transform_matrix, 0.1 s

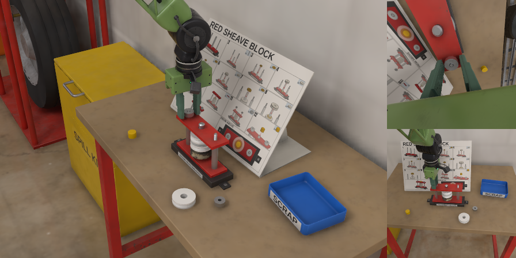R 903 -6 122, 0 0 -100, -99 -12 0, 35. Base. Camera 521 -1070 857, 29 77 -57, 94 -34 1
matrix: 0.119 -0.993 0.003 0.903 -0.993 -0.119 0.000 -0.006 0.000 -0.003 -1.000 0.122; gripper: 0.035
base: 0.000 0.000 0.000

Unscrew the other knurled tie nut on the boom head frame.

matrix: -0.236 -0.972 0.003 0.903 -0.972 0.236 -0.001 -0.006 0.000 -0.003 -1.000 0.122
